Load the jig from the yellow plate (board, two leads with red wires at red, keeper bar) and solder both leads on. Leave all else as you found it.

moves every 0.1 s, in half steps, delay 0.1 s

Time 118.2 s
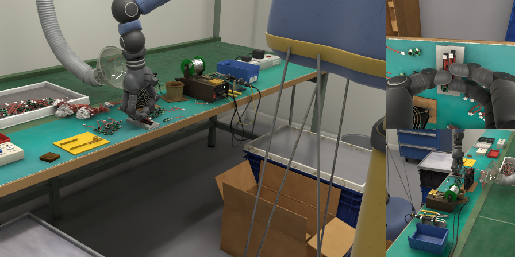C522 R463633607510599512433516427000t500490658i515508659m485508660e536493642

hold
hold
hold
R499500496
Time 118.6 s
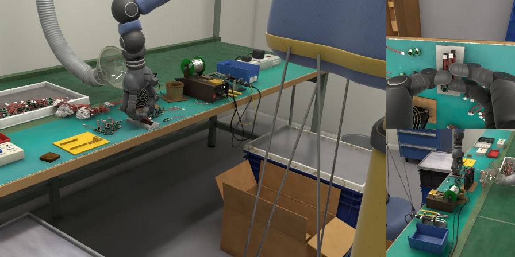C522 R463633607511599512433516427000t500490658i515508659m485508660e535493642

R499504494500498500500
R499508494
R499508496e493504493
R499506496
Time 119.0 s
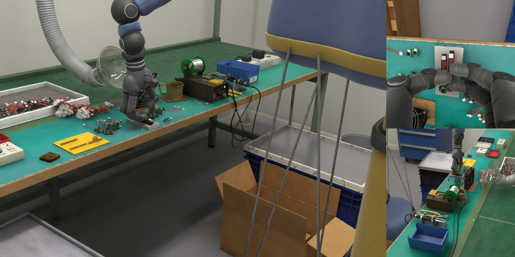C522 R463634607510599512434516427000t500490658i515508659m485508660e535494641

hold
R502500498
hold
R502500498
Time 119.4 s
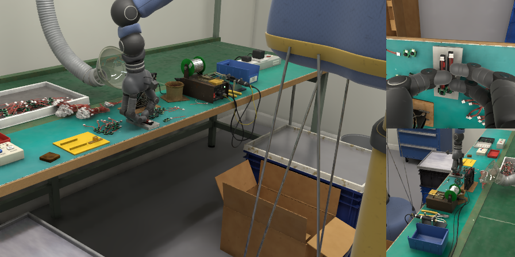C522 R463636607510599512434516426000t500490658i515508659m485508660e534494641

R500500498
R500500498
R500500498
hold
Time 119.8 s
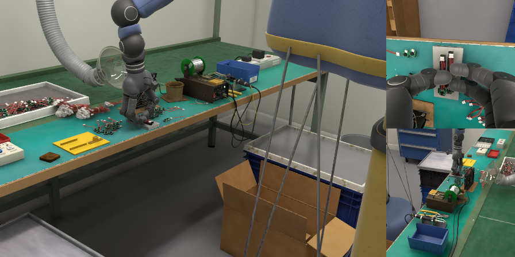C522 R463636607510599512434516427000t500490658i515508659m485508660e534494641

hold
hold
hold
hold
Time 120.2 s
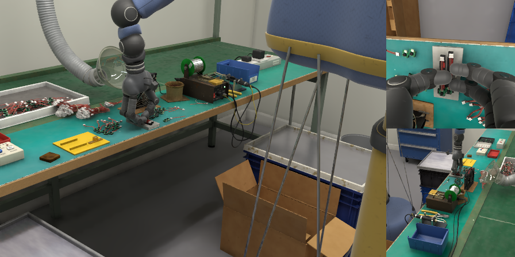C522 R463637607510599512434516426000t500490658i515508659m485508660e534494641

hold
hold
hold
hold
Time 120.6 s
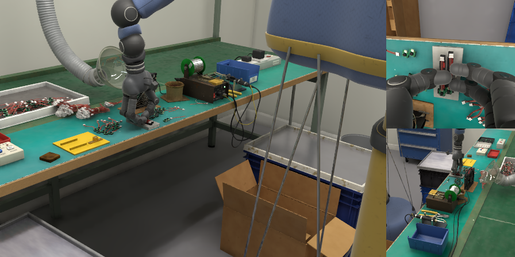C522 R463637607510599512434516426000t500490658i515508659m485508660e534494641

hold
hold
hold
hold
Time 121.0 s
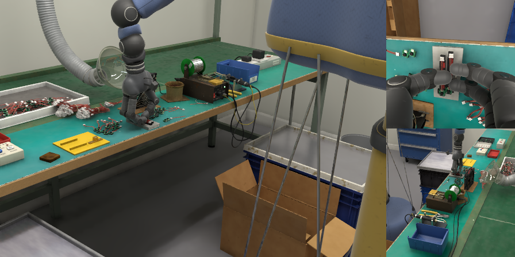C522 R463637607510599512434516426000t500490658i515508659m485508660e534494641

hold
hold
hold
hold
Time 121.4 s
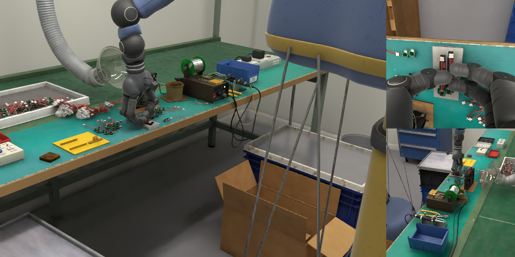C522 R463637607510599512434516426000t500490658i515508659m485508660e534494641

hold
hold
hold
hold
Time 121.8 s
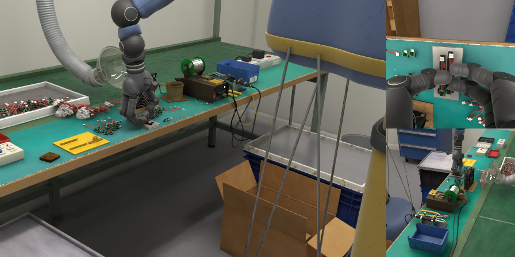C522 R463637607510599512434516426000t500490658i515508659m485508660e534494641

hold
hold
hold
hold
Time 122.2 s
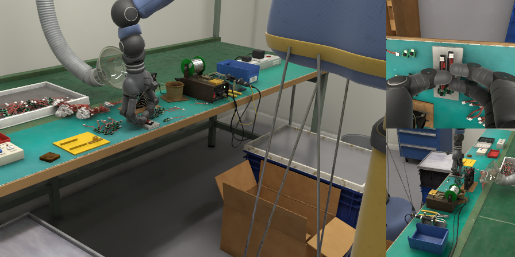C522 R463637607510599512434516426000t500490658i515508659m485508660e534494641

hold
R502498498
hold
hold
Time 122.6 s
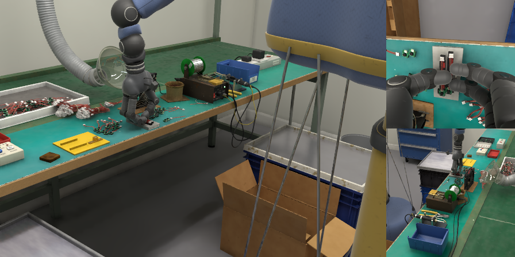C522 R463637607510599512434516426000t500490658i515508659m485508660e535494641

R500500498
hold
hold
hold
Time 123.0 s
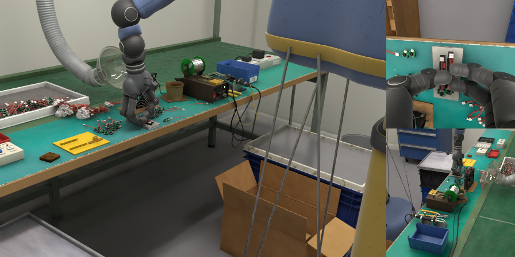C522 R463637607510599512434515426000t500490658i515508659m485508659e535494641

hold
hold
hold
hold
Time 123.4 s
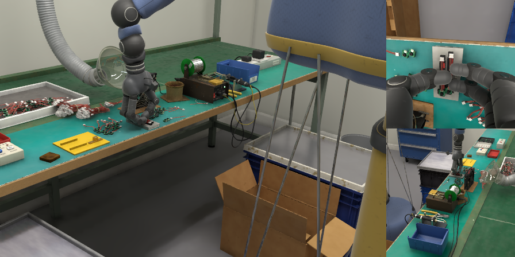C522 R463637607510599512434515426000t500490658i515508659m485508659e535494641

hold
hold
hold
hold
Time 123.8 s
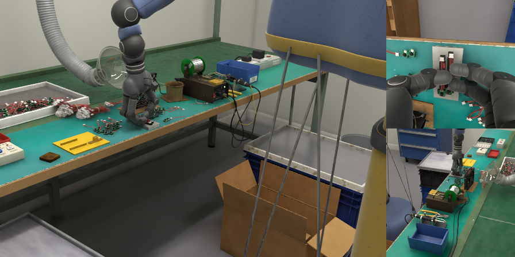C522 R463637607510599512434515426000t500490658i515508659m485508659e535494641

hold
hold
hold
hold
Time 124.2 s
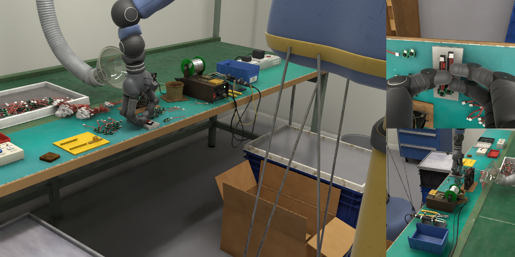C522 R463637607510599512434515426000t500490658i515508659m485508659e535494641

hold
hold
hold
hold
